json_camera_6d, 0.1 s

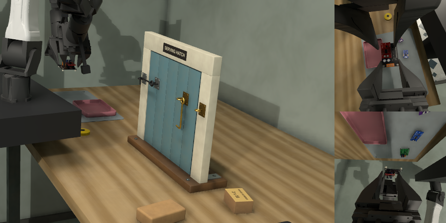R -292 -145 1559, -34 40 85, -93 2 -38, 40. L -318 -155 1602, 13 96 -24, -92 3 -39, 44. Camera 483, 9 -95 -29
{"right": {"position": [-0.292, -0.145, 1.559], "rotation": [0.169, 0.914, -0.368, -0.926, 0.019, -0.378], "gripper": 0.040}, "left": {"position": [-0.318, -0.155, 1.602], "rotation": [0.365, -0.273, -0.890, -0.922, 0.025, -0.386], "gripper": 0.044}}

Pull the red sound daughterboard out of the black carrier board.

{"right": {"position": [-0.292, -0.142, 1.558], "rotation": [0.168, 0.914, -0.370, -0.926, 0.017, -0.378], "gripper": 0.040}, "left": {"position": [-0.317, -0.155, 1.602], "rotation": [0.365, -0.273, -0.890, -0.922, 0.026, -0.386], "gripper": 0.039}}
